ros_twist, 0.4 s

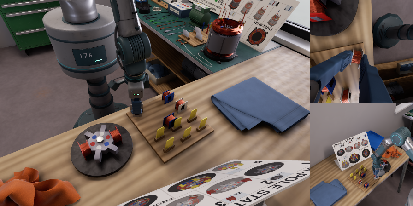R 516 122 858, -12 2 -99, -97 21 12, 25. Camera 994 7 1358, -65 26 -71, 34 94 3

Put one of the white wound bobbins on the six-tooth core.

twist: {linear: {x: 0.001, y: -0.005, z: 0.138}, angular: {x: 0.00, y: 0.00, z: 0.00}}
gripper: {position: 0.019}
